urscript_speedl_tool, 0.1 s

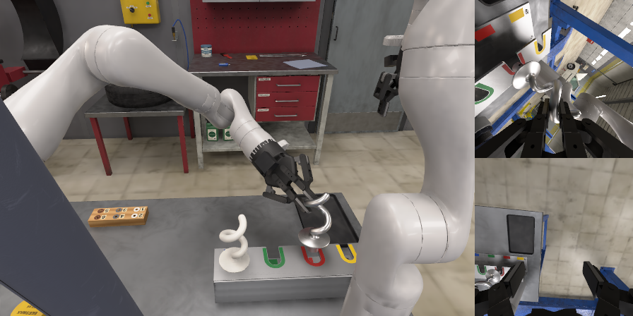R 395 259 650, 0 100 0, 99 0 14, 85. L 138 375 455, 55 34 -76, 64 -76 13, 14. Camera 565, 0 52 86, 100 1 0

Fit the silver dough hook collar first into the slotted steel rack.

speedl(in_tool([0.000, 0.000, 0.000, 0.00, 0.00, 0.00]), a=5) # right
rq_move(0) # right
speedl(in_tool([0.013, -0.018, 0.020, 0.00, 0.00, 0.00]), a=5) # left
rq_move(255) # left
